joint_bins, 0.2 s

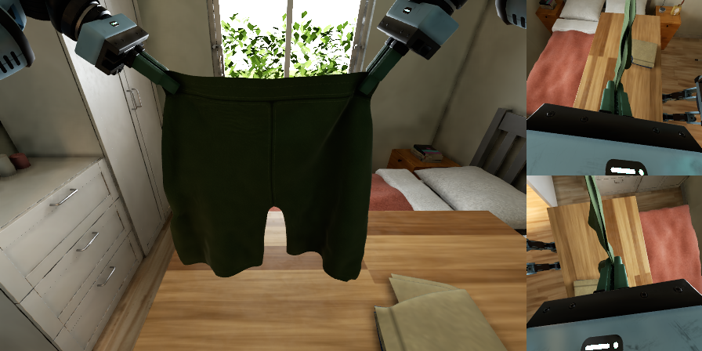R joints 141 28 -95 53 127 -93 121, 577 -181 567, 20 46 -87, 98 0 22, 3. L joints 129 33 -78 58 131 -86 122, 577 159 567, 14 -75 -65, -98 0 -20, 3. Torso joints 481. Base. Head 0 30. Camera 151 0 628, 87 0 -50, 0 -100 0

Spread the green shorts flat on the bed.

127 134 129 140 121 141 126 0 126 132 129 136 121 138 122 1 128 128 128 128 128 128
